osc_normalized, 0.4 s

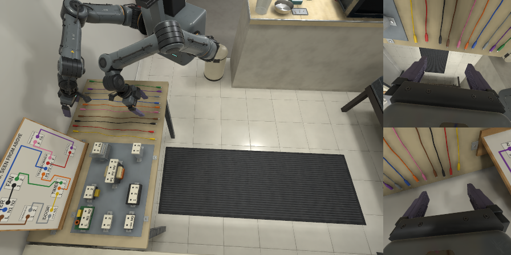R 650 -211 155, 31 -30 -90, 86 50 13, 94. L 441 103 158, -22 30 -93, -88 -47 6, 94. Base. Camera 745 613 986, -36 -25 -90, -54 84 -1

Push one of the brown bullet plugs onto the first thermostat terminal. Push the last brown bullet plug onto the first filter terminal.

[-0.001, 0.000, -0.077, 0.000, 0.000, 0.000, -1.00, 0.000, 0.000, -0.082, 0.000, 0.000, 0.000, -1.00, 0.000, 0.000, 0.000]
